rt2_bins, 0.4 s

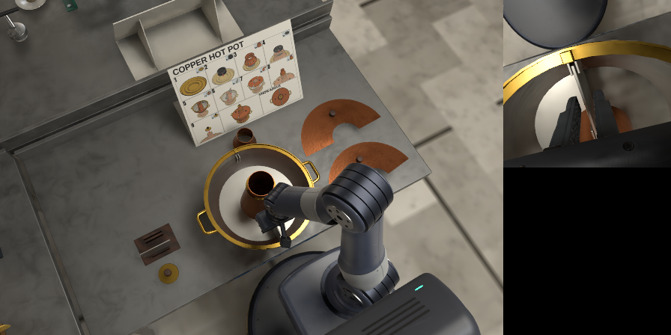R 310 97 904, 0 0 -100, -1 100 0, 18. Base. Camera 56 339 2195, 32 -19 -93, -45 -89 3

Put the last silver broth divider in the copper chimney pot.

0 124 131 164 128 118 137 213 128 128 128
